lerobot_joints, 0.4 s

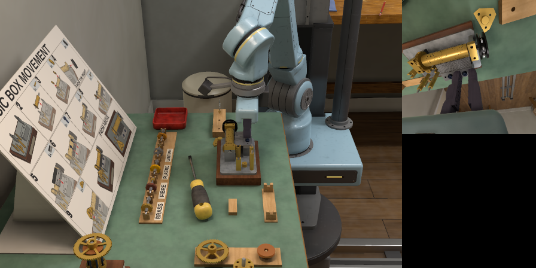R joints 36 13 23 94 -31 87 -125, 484 -137 67, 0 0 -100, -100 6 0, 13. Torso joints 266. Base. Camera 1441 -172 641, -85 -6 -52, -5 100 -4
{"j1.pos": 36.3, "j2.pos": 13.2, "j3.pos": 22.8, "j4.pos": 94.5, "j5.pos": -30.8, "j6.pos": 87.3, "j7.pos": -124.8, "grip.pos": 18, "t1.pos": 266.5, "forward.pos": 0.0, "left.pos": 0.0, "turn_left.pos": 0.0}

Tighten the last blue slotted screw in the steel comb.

{"j1.pos": 39.0, "j2.pos": 13.9, "j3.pos": 26.2, "j4.pos": 93.9, "j5.pos": -31.9, "j6.pos": 87.6, "j7.pos": -152.2, "grip.pos": 0, "t1.pos": 266.5, "forward.pos": 0.0, "left.pos": 0.1, "turn_left.pos": 0.0}
